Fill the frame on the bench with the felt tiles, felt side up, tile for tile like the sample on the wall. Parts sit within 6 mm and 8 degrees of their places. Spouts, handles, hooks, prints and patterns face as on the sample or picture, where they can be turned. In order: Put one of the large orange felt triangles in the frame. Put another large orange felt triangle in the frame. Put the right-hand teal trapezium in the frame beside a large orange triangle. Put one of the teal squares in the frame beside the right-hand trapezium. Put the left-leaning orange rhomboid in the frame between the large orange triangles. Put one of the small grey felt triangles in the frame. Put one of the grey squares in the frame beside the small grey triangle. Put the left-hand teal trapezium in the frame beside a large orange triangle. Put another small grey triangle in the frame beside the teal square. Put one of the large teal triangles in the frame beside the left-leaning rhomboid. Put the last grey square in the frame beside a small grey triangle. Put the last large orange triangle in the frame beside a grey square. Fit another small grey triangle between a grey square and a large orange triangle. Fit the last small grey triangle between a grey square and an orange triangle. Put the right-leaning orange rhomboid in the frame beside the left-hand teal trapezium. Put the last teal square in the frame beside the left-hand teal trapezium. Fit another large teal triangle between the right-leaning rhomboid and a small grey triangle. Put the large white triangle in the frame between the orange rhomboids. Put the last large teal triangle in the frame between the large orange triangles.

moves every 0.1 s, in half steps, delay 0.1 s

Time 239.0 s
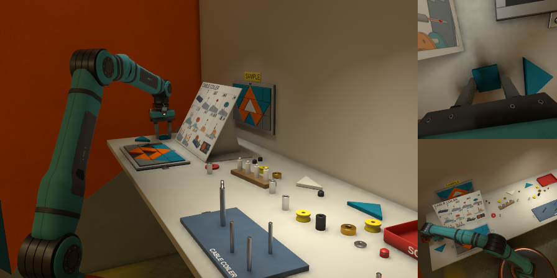C513 R443599696500600500412500453051

R477414472502502501505
R459430442502504501500
R449456412500506500500
R454482386500508500500
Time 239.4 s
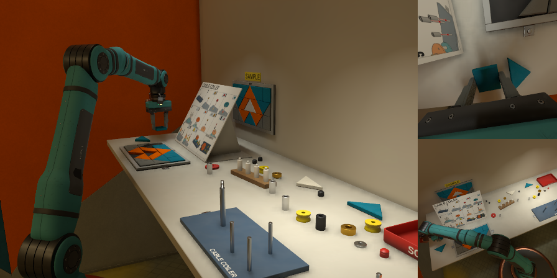C513 R439587690500600500411500454050

R471492373500508500500
R499496366499508502500
R524500372499508502500
R537514392500508500500
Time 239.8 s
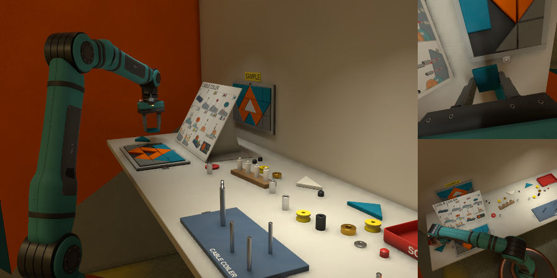C513 R435585669500600501409500458050

R538528421498506499500
R525542452
R514544478
R504532491
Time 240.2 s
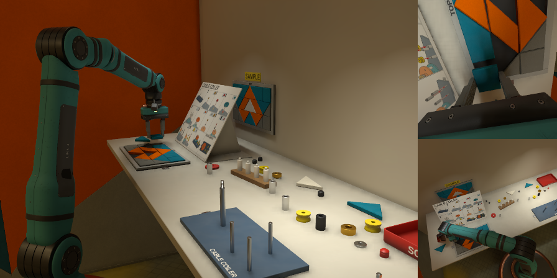C513 R440591656500600500408500461050

hold
hold
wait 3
R502504496
R502510496
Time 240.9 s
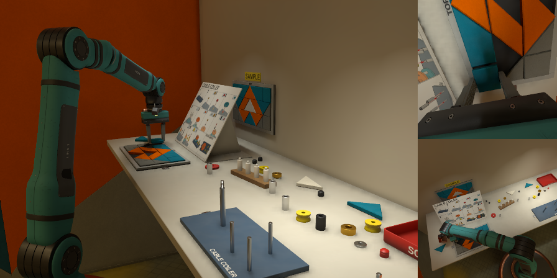C513 R441594655500600500408500461050

R502514496
R501512498
hold
R501502498502500501510
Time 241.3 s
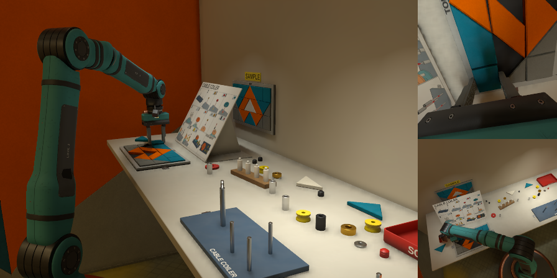C513 R441596655500600500408500461050

R499500497502500501508
hold
hold
hold
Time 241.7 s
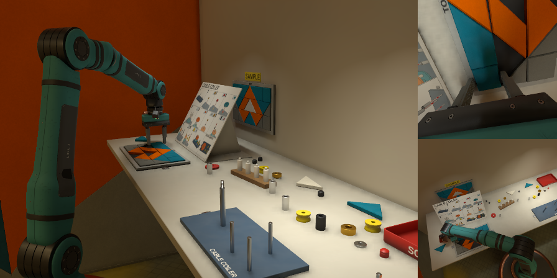C513 R441597655500600500408500461058

hold
R501478498
R500458500
R492434508
R483428521500498500506
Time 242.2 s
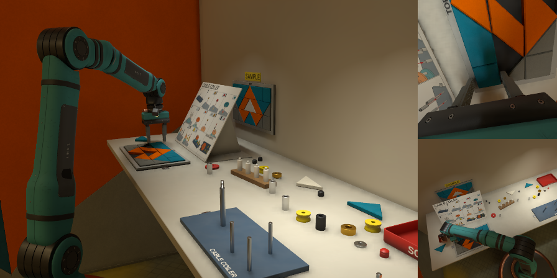C513 R441593655500600500408500461058

R464444545500496500500
R448468571500492500500
R433490591500490500500
R427496601500490500500
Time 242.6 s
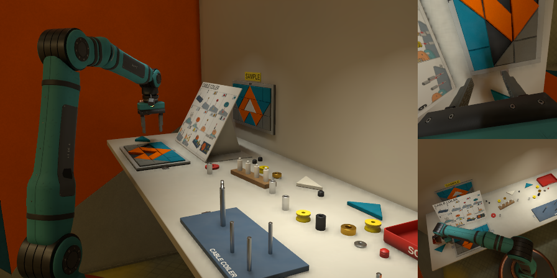C513 R434585664500600500409500459064

R423498603500490500500
R425500599500490500500
R438516583500490500500
R453532561
